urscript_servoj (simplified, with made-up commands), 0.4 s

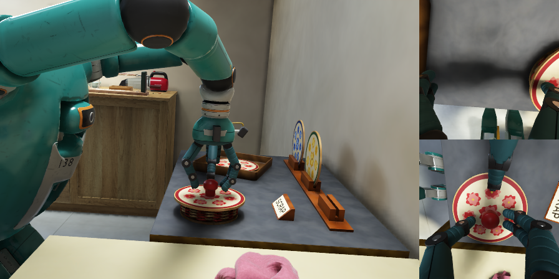R joints 126 48 -97 104 104 -71 68, 464 -44 71, -1 1 -100, 98 18 -1, 47, tips 0 -33 145, 12 32 147, -12 32 147. L joints 117 56 -92 109 -84 78 -12, 462 108 46, 0 6 -100, 1 -100 -6, 126, tips 0 94 132, 12 -93 134, -12 -94 134. Torso joints 399. Base. Camera 486 -883 338, -3 98 -20, 100 5 6
right: servoj([2.2033, 0.8460, -1.6955, 1.8207, 1.8152, -1.2403, 1.1853])
right: rq_move(159)
right: set_thumb([0.000, -0.033, 0.145])
right: set_index([0.012, 0.032, 0.147])
right: set_middle([-0.012, 0.032, 0.147])
left: servoj([2.0453, 0.9721, -1.6029, 1.9090, -1.4738, 1.3545, -0.2086])
left: rq_move(0)
left: set_thumb([0.000, 0.094, 0.132])
left: set_index([0.012, -0.093, 0.134])
left: set_middle([-0.012, -0.094, 0.134])
set_torso([0.399])
set_base([0.000, 0.000, 0.0000])

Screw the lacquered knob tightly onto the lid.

right: servoj([2.1663, 0.8502, -1.6411, 1.8211, 1.7834, -1.2853, 0.3029])
right: set_middle([-0.012, 0.033, 0.147])
left: servoj([2.0488, 0.9705, -1.6038, 1.9088, -1.4737, 1.3598, -0.2066])
left: set_thumb([0.000, 0.093, 0.133])
left: set_index([0.012, -0.094, 0.134])
set_base([0.000, 0.000, -0.0001])
